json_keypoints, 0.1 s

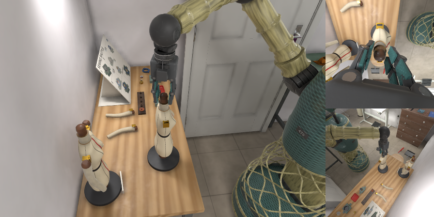R 793 -130 1151, 1 -1 -100, -90 43 -1, 38. Base. Camera 953 426 1614, -20 -71 -67, -96 27 0
{"arm": {"points": [792.5, -128.8, 1271.2, 819.6, -142.2, 1151.5, 767.0, -117.5, 1151.0]}, "base": [0.0, 0.0, 0.000]}

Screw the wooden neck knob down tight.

{"arm": {"points": [792.3, -130.0, 1270.9, 822.5, -130.1, 1151.2, 764.4, -130.9, 1150.6]}}
